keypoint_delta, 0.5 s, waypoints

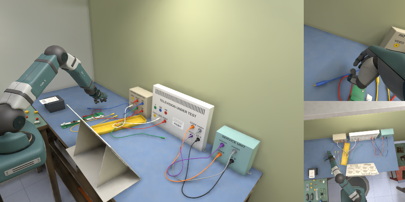R -353 651 1293, -32 88 35, 74 0 67, 3, tips 17 34 106, 18 61 108, 6 43 74. Base. Camera 720, 2 43 90, 100 -5 0

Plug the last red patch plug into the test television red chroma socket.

R520547450495476547492476535t501507497i501493497m500500497
